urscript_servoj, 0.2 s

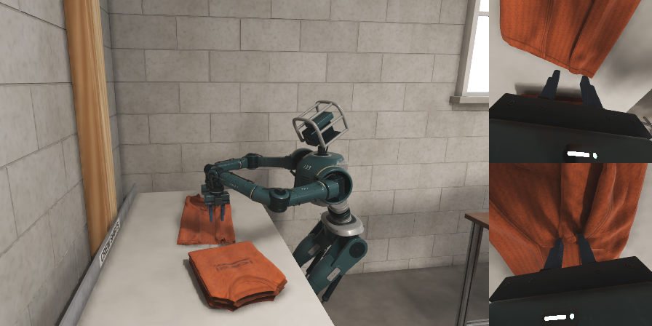R joints 86 30 -87 66 87 -90 121, 583 -213 834, 0 0 -100, -100 -7 0, 28. L joints 86 26 -70 66 79 -105 -45, 580 184 916, 1 0 -100, -99 -12 -1, 40. Torso joints 287. Base. Camera 670 1663 1527, -14 -96 -23, -99 14 0
servoj([1.5081, 0.5322, -1.5230, 1.1449, 1.5193, -1.5644, 2.1101]) # right
rq_move(190) # right
servoj([1.5051, 0.4505, -1.2273, 1.1473, 1.3799, -1.8266, -0.7883]) # left
rq_move(163) # left
set_torso([0.287])
set_base([0.000, 0.000, 0.0000])

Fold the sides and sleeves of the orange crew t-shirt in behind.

servoj([1.4839, 0.5309, -1.5251, 1.1421, 1.5060, -1.5417, 2.1087]) # right
